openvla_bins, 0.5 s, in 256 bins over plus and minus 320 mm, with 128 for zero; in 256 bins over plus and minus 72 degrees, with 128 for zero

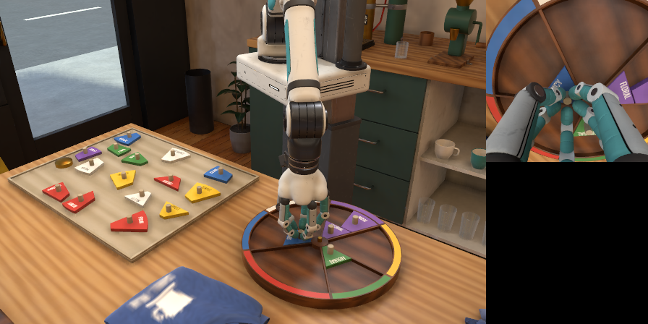R 124 143 966, 3 88 47, 80 26 -54, 18, tips 0 -17 146, 17 -5 147, 10 13 147, -10 14 147, -16 -5 146. Base. Camera 637, -3 -88 -47

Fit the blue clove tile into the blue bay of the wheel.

117 110 138 128 126 127 40 128 126 128 129 128 128 129 129 128 127 129 128 127 128 128 128 128 128
